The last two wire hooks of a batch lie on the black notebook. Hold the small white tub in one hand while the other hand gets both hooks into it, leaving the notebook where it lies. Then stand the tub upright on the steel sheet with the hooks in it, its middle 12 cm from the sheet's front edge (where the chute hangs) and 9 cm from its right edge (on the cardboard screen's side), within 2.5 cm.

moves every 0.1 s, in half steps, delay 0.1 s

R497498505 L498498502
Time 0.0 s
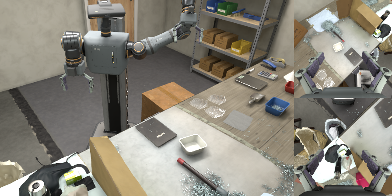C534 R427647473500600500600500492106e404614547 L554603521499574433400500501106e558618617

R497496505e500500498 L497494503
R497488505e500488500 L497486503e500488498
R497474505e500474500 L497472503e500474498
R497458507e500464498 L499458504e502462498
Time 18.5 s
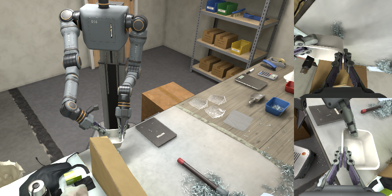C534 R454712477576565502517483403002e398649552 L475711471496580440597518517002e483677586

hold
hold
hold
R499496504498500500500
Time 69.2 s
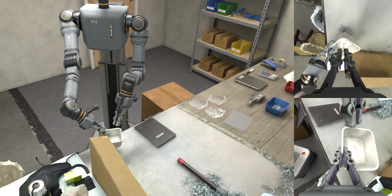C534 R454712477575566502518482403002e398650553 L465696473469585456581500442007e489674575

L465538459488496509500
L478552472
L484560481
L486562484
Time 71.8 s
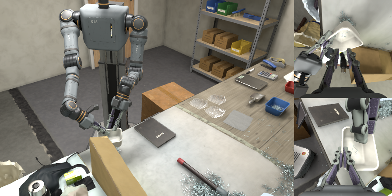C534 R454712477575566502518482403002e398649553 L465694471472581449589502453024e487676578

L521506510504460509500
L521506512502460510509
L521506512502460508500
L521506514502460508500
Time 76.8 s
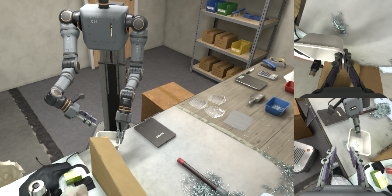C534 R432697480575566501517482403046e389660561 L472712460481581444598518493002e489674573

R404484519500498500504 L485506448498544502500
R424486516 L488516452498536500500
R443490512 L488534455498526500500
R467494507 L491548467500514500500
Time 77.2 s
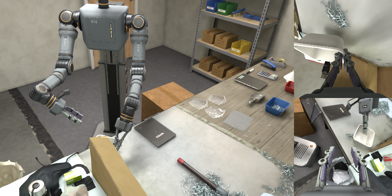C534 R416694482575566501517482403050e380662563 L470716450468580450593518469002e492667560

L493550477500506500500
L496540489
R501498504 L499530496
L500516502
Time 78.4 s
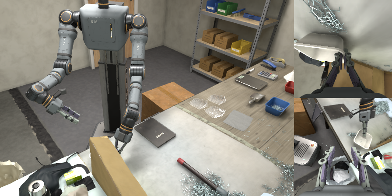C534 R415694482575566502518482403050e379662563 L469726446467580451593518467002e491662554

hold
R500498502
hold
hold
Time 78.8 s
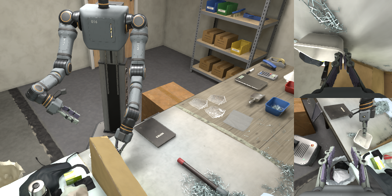C534 R415694482575566502518482403050e379662563 L469726446467580451593518467002e491662554

hold
hold
L500498502500500500520
hold
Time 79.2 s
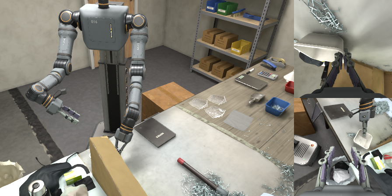C534 R415694482575566502518482403050e379662563 L469726446467580451593518467009e491662554

hold
hold
L499494504
L504484507
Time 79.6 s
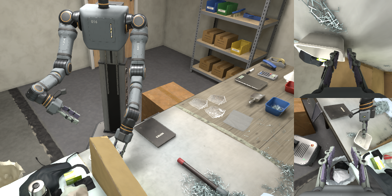C534 R415694482575566502518482403050e379662563 L469725446467581451593518467026e491662554

L507468515500500500505
L517446523
L524428534500500500518
L531420551
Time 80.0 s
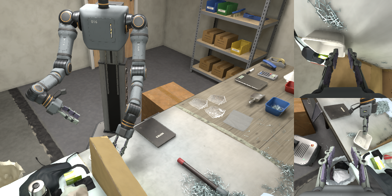C534 R415694482575566502518482403050e379662563 L473715451467580451593518467043e494666560

L536422564500500500517
L538432572
L535440568500502502511
L526454556
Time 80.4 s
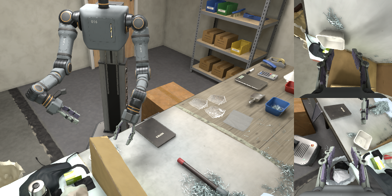C534 R415694482575566502518482403050e379662563 L479702464467580450593518467060e502672571

L517468539
L509482523
L504492509500500500500
hold
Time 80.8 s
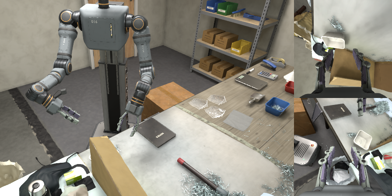C534 R415694482575566502518482403050e379662563 L481699467466580451593519467060e506673575

hold
L498498502
hold
hold
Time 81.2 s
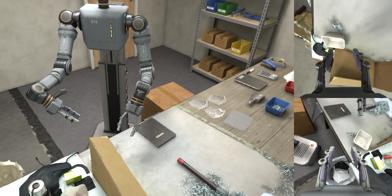C534 R415694482575566502518482403050e379662563 L481699467466580451593519467060e506673575

hold
hold
hold
hold
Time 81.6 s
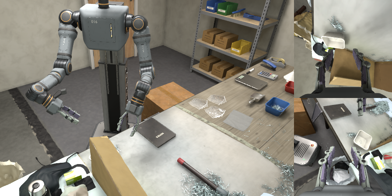C534 R415694482575566502518482403050e379662563 L481699467466580451593519467060e506673575

done
